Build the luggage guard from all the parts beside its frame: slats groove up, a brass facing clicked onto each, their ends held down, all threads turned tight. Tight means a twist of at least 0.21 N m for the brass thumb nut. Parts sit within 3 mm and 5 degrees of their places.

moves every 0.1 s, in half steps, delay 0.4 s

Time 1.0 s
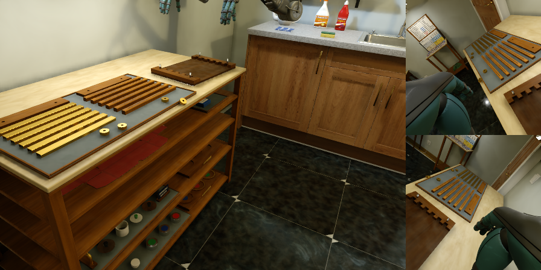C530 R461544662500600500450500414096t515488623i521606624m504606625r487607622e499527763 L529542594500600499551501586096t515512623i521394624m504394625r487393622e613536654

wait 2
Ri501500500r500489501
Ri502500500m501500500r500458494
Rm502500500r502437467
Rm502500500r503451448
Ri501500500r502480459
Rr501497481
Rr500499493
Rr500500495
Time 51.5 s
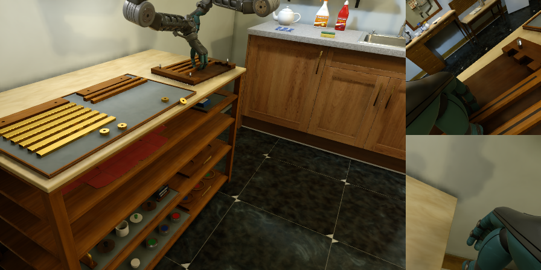C530 R489575697500600500433500574026t515527624i524567625m506567625r490540566e574526621 L495605620496600503419495559021t513471625i522435624m503435623r490460566e435535563

L427482424498498498500
L418500416m501499501
L418504416500496498500t501500500
L420506417
L420506415498498500500
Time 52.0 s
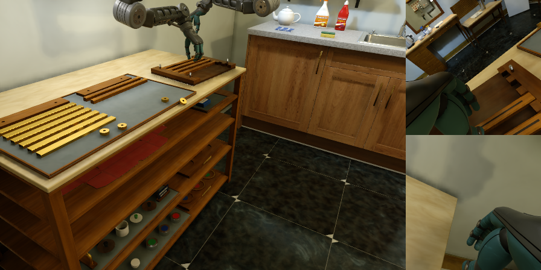C530 R489575697500600500433500574026t515527624i524567625m506567625r490540566e574526621 L487591612497600502419496558026t514474624i524433625m505433625r490460566e428535554

L418504418498498500500
L418504416498496498500e450448415
L418504418
L420504415498498498500
L418504418
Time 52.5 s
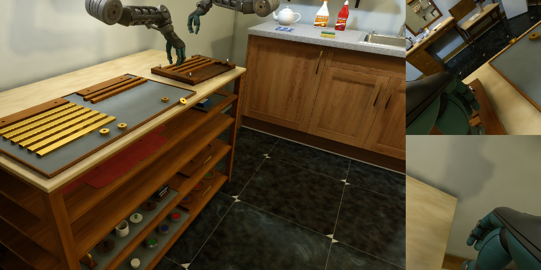C530 R489575697500600500433500574026t515527624i524567625m506567625r490540566e574526621 L466592590497600502417497556026t515474624i524433625m506433625r490460566e411528531

L418504418500498500500
L420504417500496500500
L420504415498496498500
L418504416
L418506418500498498500
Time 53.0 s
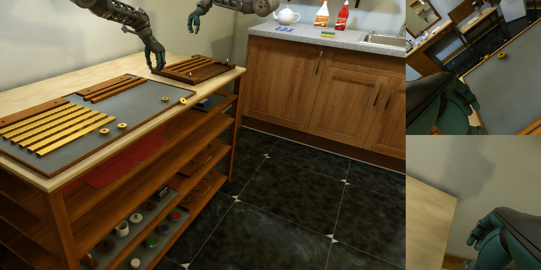C530 R489575697500600500433500574026t515527624i524567625m506567625r490540566e574526621 L445593568499600501416498554026t515474624i524433625m506433625r490460566e398512511

L423508419
L427514424500498500500
L449526447498498500500
L476536473
L495528493
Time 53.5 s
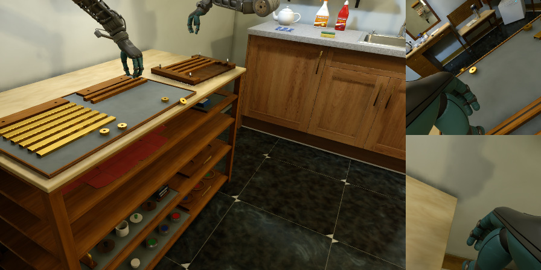C530 R489575697500600500433500574026t515527624i524567625m506567625r490540566e574526621 L424594547500600501415500552026t515474624i524433625m506433625r490460566e388491498

L500510498500500500500
hold
hold
L502510500
L502520500
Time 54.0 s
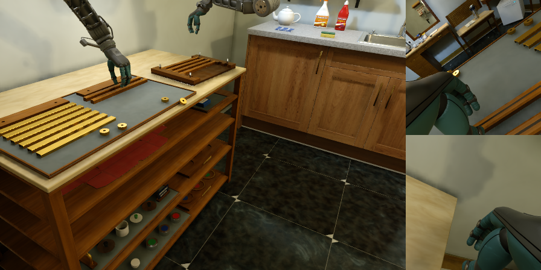C530 R489575697500600500433500574026t515527624i524567625m506567625r490540566e574526621 L415601537500600500414500551026t515474624i524433625m506433625r490460566e387485496

L502528500
L500528502
L500524500
L500516500
L500508500
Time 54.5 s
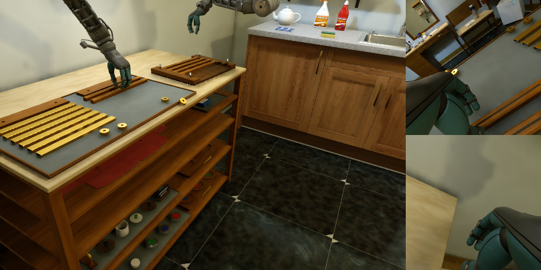C530 R489575697500600500433500574026t515527624i524567625m506567625r490540566e574526621 L415603537500600500414500551026t515474624i524433625m506433625r490460566e387487497

hold
hold
hold
Lt500501500i498502500m499502500
Lt500497501i498505499m499505499
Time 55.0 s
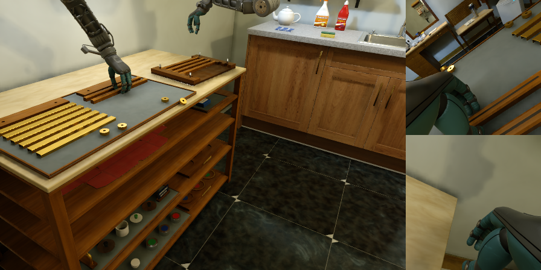C530 R489575697500600500433500574026t515527624i524567625m506567625r490540566e574526621 L415607537500600500414500551026t515474624i524433625m506433625r490460566e389491498

Lt499497501m499505498
Li500505498m499505498
Li500505499m499505498
Li500504499m499505498
Li500504499m500504498
Li499505499m500504498
Li499505499m500504498
Lm500504498
